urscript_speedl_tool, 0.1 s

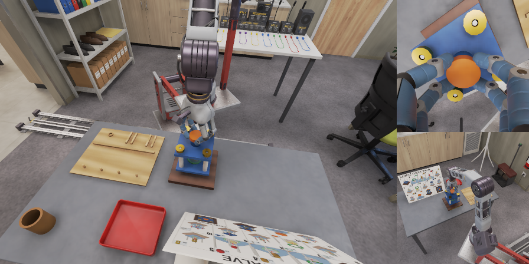R 9 431 383, 0 100 0, -77 0 63, 23, tips 19 -18 145, 18 20 146, -18 20 146, -18 -19 145. Base. Camera 1422, 3 73 68, 100 -4 0

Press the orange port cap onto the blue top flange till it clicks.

speedl(in_tool([0.000, 0.000, 0.000, 0.00, 0.00, 0.00]), a=5)
rq_move(229)
set_thumb([0.019, -0.140, 0.058])
set_index([-0.010, 0.190, 0.077])
set_middle([-0.020, 0.183, 0.074])
set_ring([-0.010, -0.156, 0.071])
set_base([0.000, 0.000, 0.00])
